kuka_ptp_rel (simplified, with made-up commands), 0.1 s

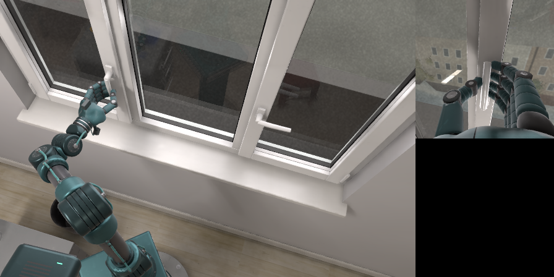R joints -18 7 118 70 -8 -63, 549 -153 1274, 63 -77 -7, 77 64 -10, 10, tips 0 -13 143, 35 19 147, 12 17 147, -12 14 147, -35 11 147. Camera -259 -84 2418, 39 -24 -89, -42 -90 6

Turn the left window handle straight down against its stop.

PTP_REL {A1 0.08, A2 -0.03, A3 0.24, A4 0.01, A5 -0.36, A6 -0.11}
GRIP(0.0)
SET_little({little_x 0.0, little_y 1.5, little_z 0.3})
